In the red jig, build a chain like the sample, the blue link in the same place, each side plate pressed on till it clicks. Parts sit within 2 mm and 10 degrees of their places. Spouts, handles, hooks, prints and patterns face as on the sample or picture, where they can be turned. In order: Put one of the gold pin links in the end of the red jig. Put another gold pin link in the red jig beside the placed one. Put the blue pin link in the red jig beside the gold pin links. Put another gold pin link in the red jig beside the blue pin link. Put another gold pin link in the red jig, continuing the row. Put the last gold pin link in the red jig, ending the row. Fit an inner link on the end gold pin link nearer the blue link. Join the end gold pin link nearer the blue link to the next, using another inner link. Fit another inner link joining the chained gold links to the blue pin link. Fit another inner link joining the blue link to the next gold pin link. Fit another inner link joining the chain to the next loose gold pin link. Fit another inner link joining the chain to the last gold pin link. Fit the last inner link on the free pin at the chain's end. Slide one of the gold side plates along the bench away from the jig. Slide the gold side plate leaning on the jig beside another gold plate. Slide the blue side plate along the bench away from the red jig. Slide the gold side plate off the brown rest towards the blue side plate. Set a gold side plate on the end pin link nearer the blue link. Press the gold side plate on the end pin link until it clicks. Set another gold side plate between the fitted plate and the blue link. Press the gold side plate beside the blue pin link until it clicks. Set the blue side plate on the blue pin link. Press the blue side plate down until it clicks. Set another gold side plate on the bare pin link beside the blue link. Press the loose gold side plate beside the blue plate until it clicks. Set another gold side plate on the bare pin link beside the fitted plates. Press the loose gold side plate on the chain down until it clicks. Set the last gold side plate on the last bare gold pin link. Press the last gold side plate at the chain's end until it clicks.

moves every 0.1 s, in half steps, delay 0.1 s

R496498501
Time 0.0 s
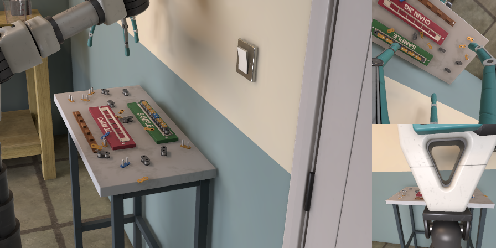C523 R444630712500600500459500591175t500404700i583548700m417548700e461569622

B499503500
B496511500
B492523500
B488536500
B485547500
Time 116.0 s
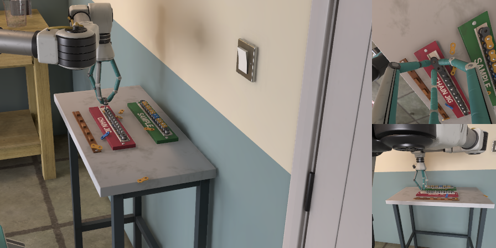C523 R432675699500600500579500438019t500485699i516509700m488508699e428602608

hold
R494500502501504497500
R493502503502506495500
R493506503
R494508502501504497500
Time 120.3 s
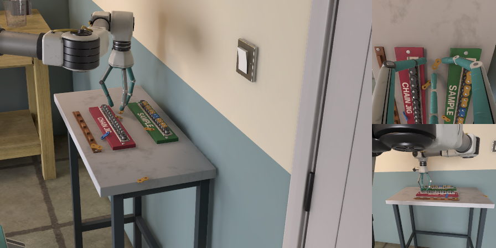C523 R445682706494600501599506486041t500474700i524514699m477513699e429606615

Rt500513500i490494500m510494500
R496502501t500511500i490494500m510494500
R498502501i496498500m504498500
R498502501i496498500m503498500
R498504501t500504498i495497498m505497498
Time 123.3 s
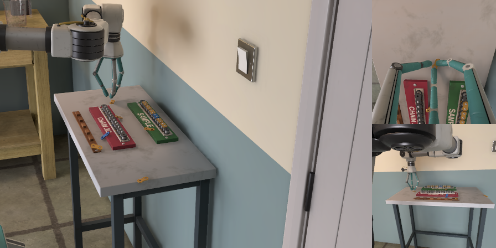C523 R434680729495600501599505485011t500488699i510506700m490506699e429606637

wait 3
R499486498t500497500i502501500m497501500
R501476491499504503500t500491500i507504500m492504500
R508466473500508504500t500491500i508505500m492505500
R518466449500512506500
R531470421499516509500
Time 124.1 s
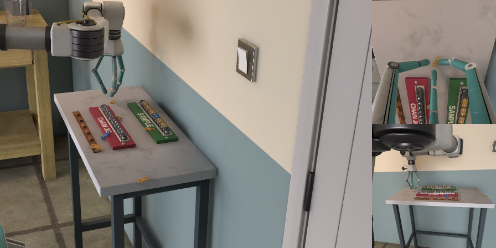C523 R435677726494600501598506483028t500479699i517510700m482510700e430604633

R539478398501518513500
R544486383499520513500e495496396
R546494374499522513500e491498396
R546502374497522514500e486500400
R545508381497522514500e483506410
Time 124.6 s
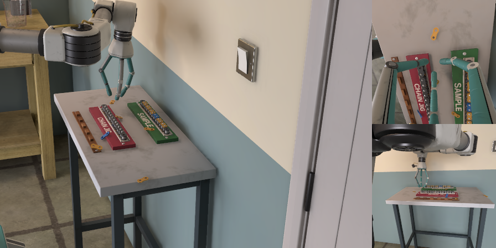C523 R444673704485599502594515469031t500478699i519511700m481511700e429603612

R537518399496518512500e484510429
R531526421497516510500
R518530449499510507500
R509530475
R501520491498504501500
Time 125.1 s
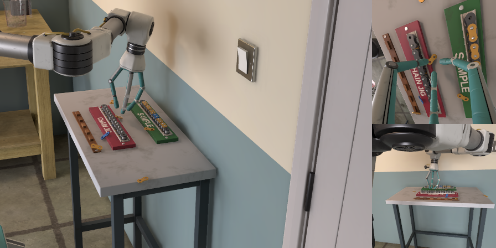C523 R451678686478597504588522458031t500479699i519511700m481511700e426605601

R497510499498502501500
R498502501
hold
hold
hold
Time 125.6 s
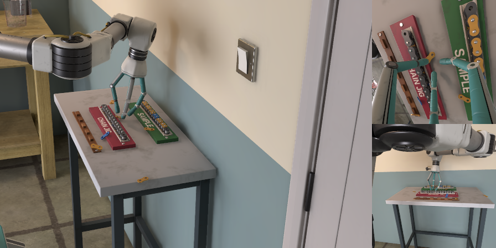C523 R451681685477597503588522457031t500479699i519511700m481511700e426606601

R498504501499500498500
R498510501
R498514501
R496512501
R496508501
R497506503
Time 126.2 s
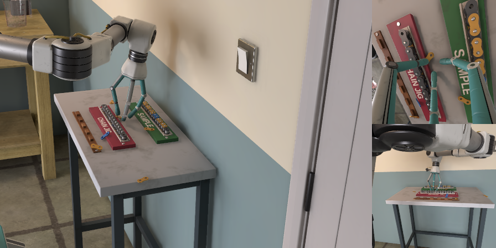C523 R451683685478597503588521457031t500479699i519511700m481511700e426607601

R503506507
R506506510
R510506515
R510506515
R509498511t500499501
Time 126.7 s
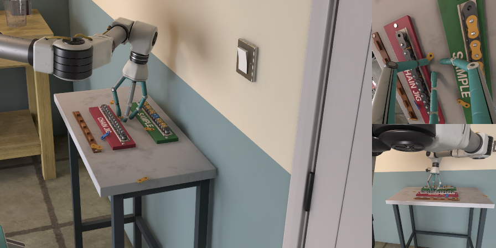C523 R452684687477597503588522457030t500479699i519511700m481511700e427608604

R502488506
R499474503i503501501
R498466501
R498472501
hold
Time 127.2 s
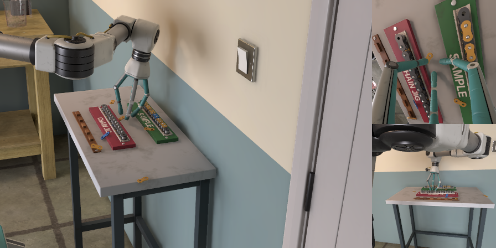C523 R454681688478597503588521457031t500478700i519511700m481511700e427607604

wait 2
R496496501
hold
R496496501
R496494501
hold
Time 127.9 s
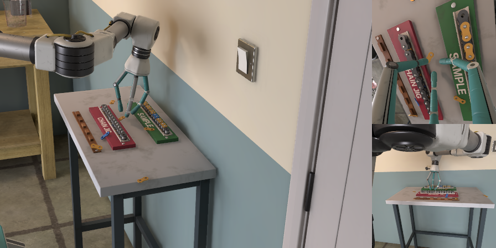C523 R453680688478597503588521457031t500478700i519511700m481511700e427606604

hold
hold
R495490504500500496500t500504500i497498500m502498500
R492480507499500492500t500506500i495497500m504497500
R480478521498500484500t500507500i495497500m504497500
R471484531497500477500t500507500i495497500m505498500e501486502
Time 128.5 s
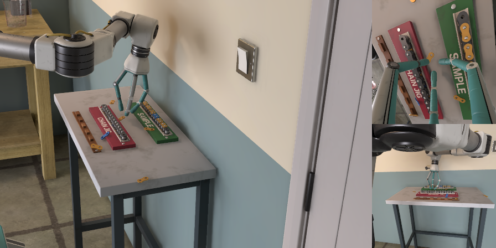C523 R453678688480598503588519457023t500483700i515509700m484509700e427605604

R466502538497500471500i495498500m505498500
R468516534497500471500t500503499i497499499m502499499
R477526524497500477500t500505498i493496498m506496498
R486526514498500486500t500500499i499499500m501499500
R493518505t500499501
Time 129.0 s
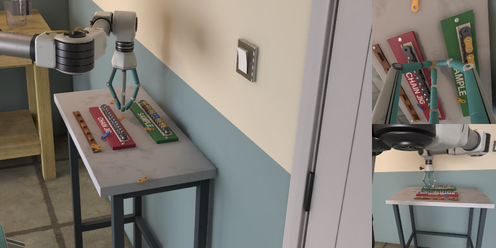C523 R449680695498600501590502457006t500491699i508505699m491505698e427605605

Rt500498501
hold
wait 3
R498498501
R500500500
hold
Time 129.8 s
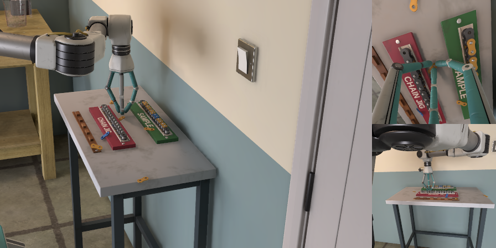C523 R449682695500600501590500457009t500489700i509505700m490506699e427606605

hold
hold
R496502501497500499500t500503500i497498500m502499500
R496508501t500505500i495497500m504498500
R496512501t500505500
R496512501t500505500i495497500m504498500
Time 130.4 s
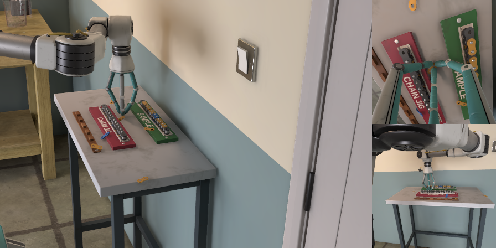C523 R449684695500600500590500457002t500493700i506503700m493504699e427607606

R496508501t500504500m504498500
R497506503m504497500
R496502510t500505498i493496497m505497498
R494502517t500507497i491495496m506497497
R492502527m506497498
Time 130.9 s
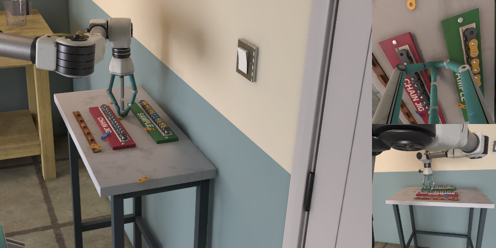C523 R449685695500600500590499457000t500495700i505503701m495503699e427607607

R489502537
R484502547t500506498i492495497
R484502556e509500548
R481502566
R480502573t500505498
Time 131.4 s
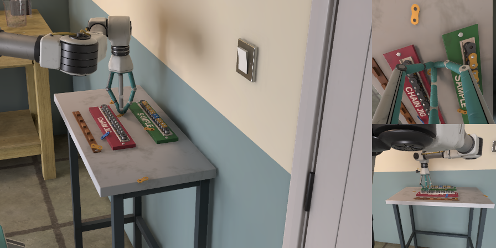C523 R447685702500600499590499457000t500495700i504503700m495503699e428608613

R480502573i493495497
R480502568
R483502559
R486502551i493496497
R489502541
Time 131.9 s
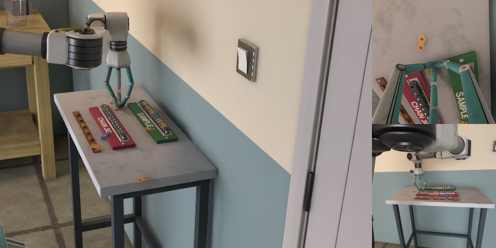C523 R444685717500600499590499457000t500495700i504503700m495503699e430608628

R489500532
R493496520
R494488511t500505498
R497476503
R496466501e501480497
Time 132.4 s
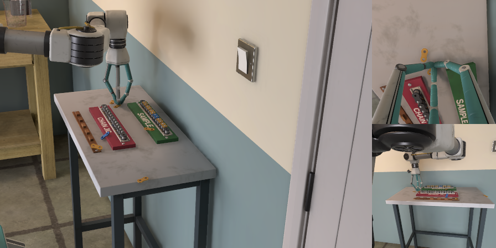C523 R442685722500600499590499457000t500495700i504503700m495503700e429608632

R497472499
hold
hold
hold
R497486499t500504498m505497498
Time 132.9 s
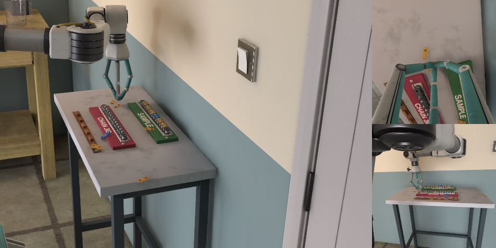C523 R442681722500600500590500457000t500495700i504503700m495503700e430605632

R496476495499500498500t500499499i499500498m501499499
R496464478496500495500t500489500i508505499m493504500
R494462457495500493500t500483500i515509500m487507500
R494464431493500492500m488507500
R493470408492500490500
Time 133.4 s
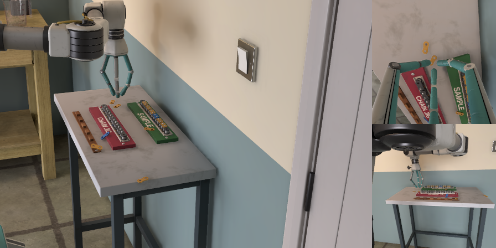C523 R442675716504600497590496457028t500479699i517511700m484509700e430602627

R492476389488500487500e494480410
R490484379488500486500i500500499e489482403
R490488373488500486500e484484401
R490492373488500487500t500501500i500499499
R490496373488500487500i500499500
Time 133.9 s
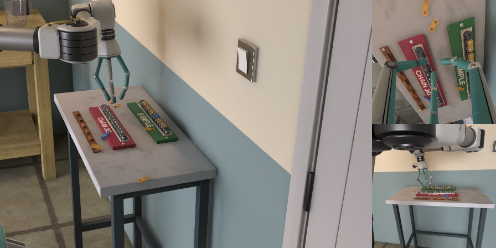C523 R442671693513599491589485458032t500477699i519512699m481511699e428599611

R490500373487500488500
R490502373486500486500
R490504374486500486500
R490510379488500486500e455504404
R491514387488500487500
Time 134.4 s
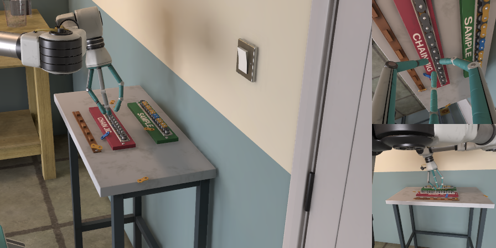C523 R441672663523596482587471460031t500478699i519511699m481511699e420600585

R492518404489500489500
R493524423492500490500
R493528451493500494500
R497526475
R497518493
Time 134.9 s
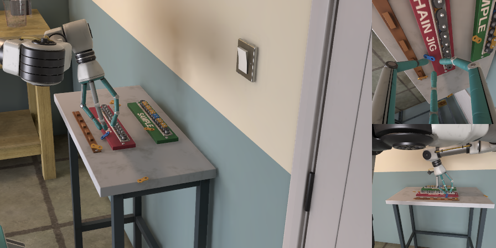C523 R441677648529593477585464462031t500478699i519511699m481511699e413602574

hold
hold
hold
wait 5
R496504500503508497500
R495512498504514494500
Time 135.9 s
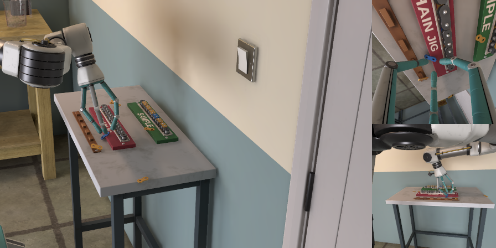C523 R441679647529593477585464461031t500478699i519511699m481511699e413603574

R495518498504514494500
R497518499
R498514501
R498510501
R498508494
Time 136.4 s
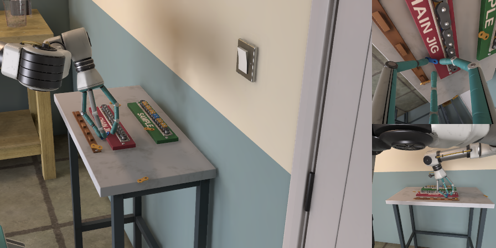C523 R441682647530593477581463455030t500478699i519511699m481511699e413605574

R498506486
R499506477
R500506468t500498501
R502506467
R503504469t500496502
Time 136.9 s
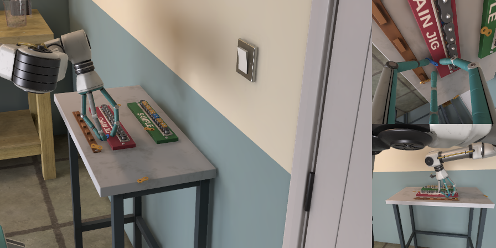C523 R441683644530593477581463455029t500481698i519511699m481511699e411605571

R502500478
R500490489t500499500
R497478497
R498468501t500501499
R496472501
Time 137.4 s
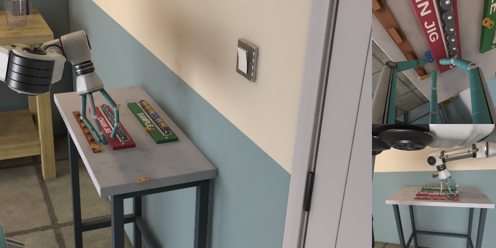C523 R442681640530593477581463455031t500478699i519511699m481511699e408604567

R496482501
hold
hold
hold
R498492501503500501500
R498488501505500502500
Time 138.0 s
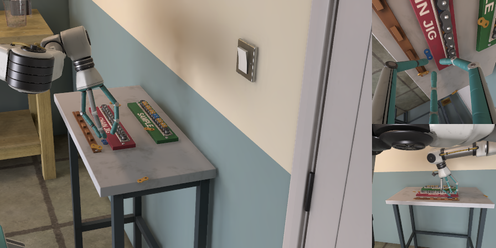C523 R441679640530593477581463455031t500478699i519511699m481511699e408604567

R498484501510498504500
R496484501516496507500
R497486503523494510500
R499488507529494514500
R500492511534492514500
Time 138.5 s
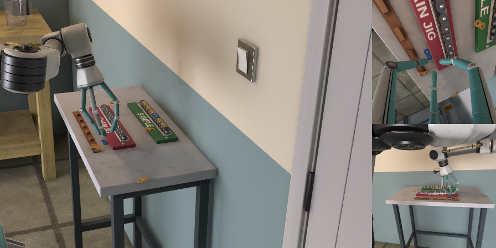C523 R441677641526595485583470454031t500478699i519511699m481511699e404603562

R498496512538492515500
R498502512540492514500
R497506510541492516500
R500510506538492515500
R501512504536492514500
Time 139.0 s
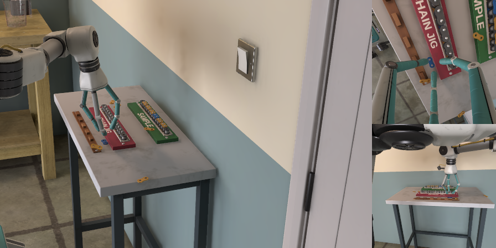C523 R441677645516598512588492454031t500478699i519511699m481511699e393602552

R500514500530494511500
R499512498527494508500
R499508498519496505500
R499506498514498503500
hold
